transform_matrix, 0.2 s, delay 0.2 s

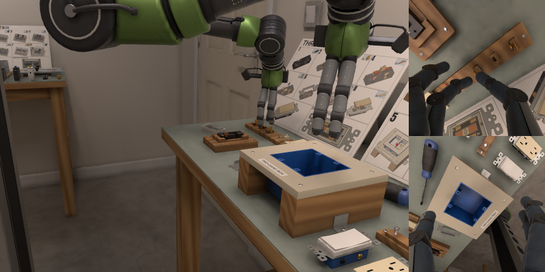R 461 -360 177, -1 0 -100, -77 -64 1, 126, tips 0 -75 146, 12 74 147, -12 74 147. L 595 34 59, -1 0 -100, 69 73 -1, 21, tips 0 7 145, 12 -49 147, -12 -13 147. Base. Camera 80 -762 310, 35 88 -32, 93 -37 2
right matrix: 0.643 -0.765 -0.009 0.461 -0.765 -0.643 0.002 -0.360 -0.007 0.006 -1.000 0.177; gripper: 0.126; thumb: 0.000 -0.075 0.146; index: 0.012 0.074 0.147; middle: -0.012 0.074 0.147
left matrix: -0.725 0.689 -0.007 0.595 0.689 0.725 0.000 0.034 0.005 -0.005 -1.000 0.059; gripper: 0.021; thumb: 0.000 0.007 0.145; index: 0.012 -0.049 0.147; middle: -0.012 -0.013 0.147
base: 0.000 0.000 0.000

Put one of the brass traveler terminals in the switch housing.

right matrix: 0.643 -0.766 -0.009 0.461 -0.766 -0.643 0.002 -0.359 -0.007 0.006 -1.000 0.178
left matrix: -0.724 0.690 -0.003 0.596 0.690 0.724 -0.004 0.034 0.000 -0.005 -1.000 0.053; index: 0.012 -0.050 0.147; middle: -0.012 -0.014 0.147
